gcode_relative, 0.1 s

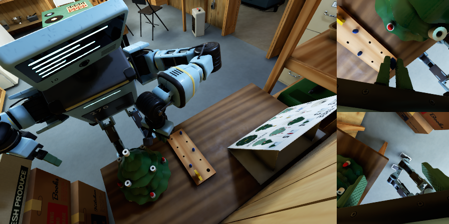R 333 -252 278, -1 -1 -100, -70 -71 1, 110. L 437 136 169, 1 0 -100, -86 -52 -1, 12. Base. Camera 746 67 727, -58 22 -78, 51 85 -13

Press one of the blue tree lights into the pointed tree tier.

T2 G91 G1 X-1.4 Y-17.5 Z16.0 A0.1 B-0.1 C2.8 S0.4
